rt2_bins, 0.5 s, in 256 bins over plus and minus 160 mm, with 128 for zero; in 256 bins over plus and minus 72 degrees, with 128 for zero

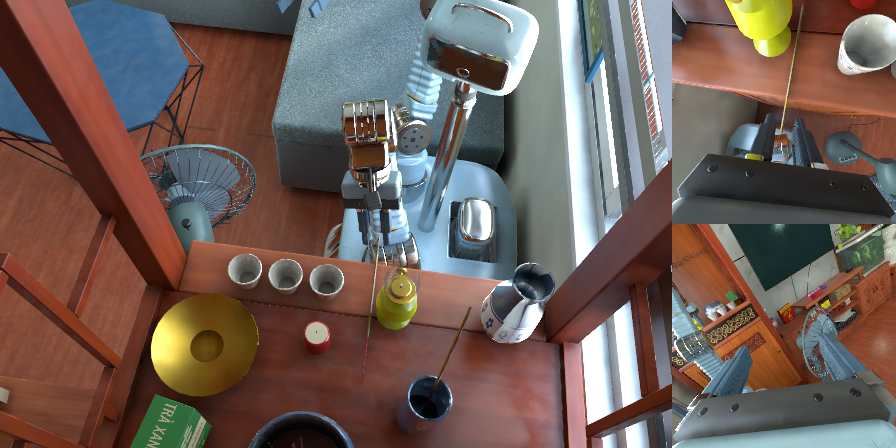R 378 -316 958, 39 92 -7, 87 -39 -31, 94. L 115 346 1046, -18 40 -90, 98 0 -20, 26. Camera 129 848 1966, 6 -49 -87, -99 -14 1

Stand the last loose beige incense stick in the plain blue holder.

0 128 128 128 128 128 128 0 126 131 122 126 128 128 184
